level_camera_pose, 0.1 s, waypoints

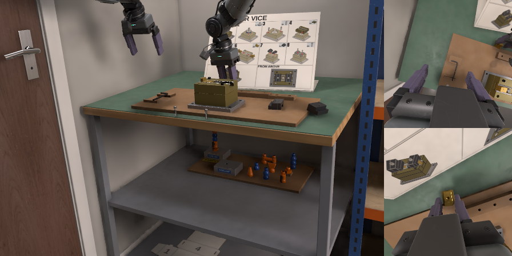R 118 298 1370, 16 98 10, 76 -6 -64, 32. L -165 159 1325, 16 93 34, 91 0 -41, 94. Base. Camera 341, -2 32 95, 100 6 0
R529574592516598510576494436032 L459540581516593534591500459094 B500500500

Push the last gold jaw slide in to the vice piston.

R529574592516598510576494436000 B500500499
